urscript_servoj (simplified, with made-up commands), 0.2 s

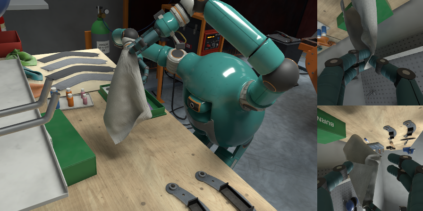R joints 101 87 -40 129 -80 44 107, 473 -61 223, 44 78 -44, -87 50 1, 60, tips 0 -39 145, 12 38 147, -12 38 147. L joints 154 67 -74 88 -81 78 106, 567 81 399, 68 -37 -63, 62 74 24, 0, tips 0 6 143, 12 -8 146, -12 -7 145. Torso joints 373. Base. Camera 978 697 654, -56 -66 -51, -79 61 7
right: servoj([1.7625, 1.5189, -0.6921, 2.2518, -1.3950, 0.7639, 1.8690])
right: rq_move(134)
right: set_thumb([0.000, -0.039, 0.145])
right: set_index([0.012, 0.038, 0.147])
right: set_middle([-0.012, 0.038, 0.147])
left: servoj([2.6957, 1.1742, -1.2829, 1.5381, -1.4115, 1.3572, 1.8471])
left: rq_move(255)
left: set_thumb([0.000, 0.006, 0.143])
left: set_index([0.012, -0.008, 0.146])
left: set_middle([-0.012, -0.007, 0.145])
set_torso([0.373])
set_base([0.000, 0.000, 0.0000])

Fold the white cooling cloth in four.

right: servoj([1.7615, 1.5187, -0.6921, 2.2513, -1.3946, 0.7634, 1.8679])
right: rq_move(133)
right: set_index([0.012, 0.038, 0.146])
left: servoj([2.6955, 1.1750, -1.2828, 1.5390, -1.4113, 1.3559, 1.8470])
left: set_thumb([0.000, -0.001, 0.140])
left: set_index([0.012, 0.001, 0.142])
left: set_middle([-0.012, -0.002, 0.142])
